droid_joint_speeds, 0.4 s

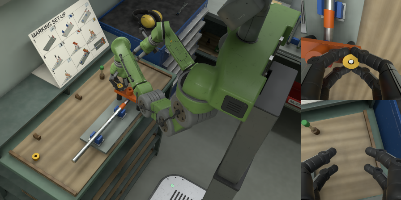R joints 10 -16 51 88 142 115 -128, 553 -284 180, 48 -9 -87, -18 -98 0, 52, tips 19 -34 146, 18 35 147, -18 34 146, -18 -34 146. L joints -31 25 27 57 127 140 -15, 536 -73 126, 0 0 -100, 99 13 0, 0, tips 21 6 144, 18 -10 145, -18 -7 145, -18 9 145. Torso joints 816. Base. Camera -74 878 1315, 28 -60 -75, -86 -51 10

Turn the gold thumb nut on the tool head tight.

[0.00, 0.01, 0.00, -0.01, 0.00, 0.00, 0.00, 0.59, 0.000, 0.000, 0.000, 0.000, 0.000, 0.000, 0.000, 0.000, 0.000, 0.000, 0.000, 0.000, 0.01, -0.09, 0.25, -0.23, 0.11, -0.14, -1.76, 1.00, 0.000, 0.000, 0.000, 0.000, 0.000, 0.000, 0.000, 0.000, 0.000, 0.000, 0.000, 0.000, 0.000, 0.000, 0.000, 0.000]
